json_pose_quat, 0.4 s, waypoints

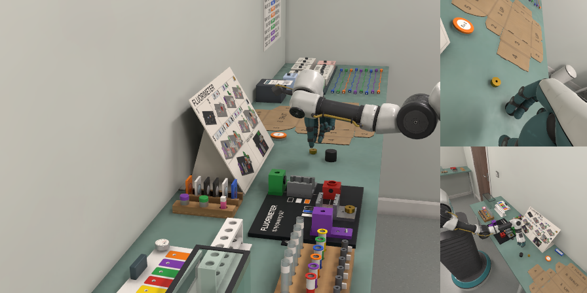R 556 -371 73, 0 0 -100, -9 -100 0, 32, tips 15 23 125, 24 70 125, 6 70 125, -10 40 66, -21 39 59. Base. Camera 132 1297 670, 38 -86 -34, -92 -39 -3
{"arm": {"position": [0.556, -0.371, 0.073], "rotation": [0.001, -0.999, 0.044, 0.001], "gripper": 0.032, "thumb": [0.015, 0.023, 0.125], "index": [0.024, 0.070, 0.125], "middle": [0.006, 0.070, 0.125], "ring": [-0.010, 0.040, 0.066], "little": [-0.021, 0.039, 0.059]}, "base": [0.000, 0.000, 0.000]}

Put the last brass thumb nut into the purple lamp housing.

{"arm": {"rotation": [0.001, -0.999, 0.043, 0.001], "thumb": [0.015, 0.024, 0.125], "middle": [0.007, 0.069, 0.125], "ring": [-0.010, 0.041, 0.066]}, "base": [0.040, -0.075, -0.037]}
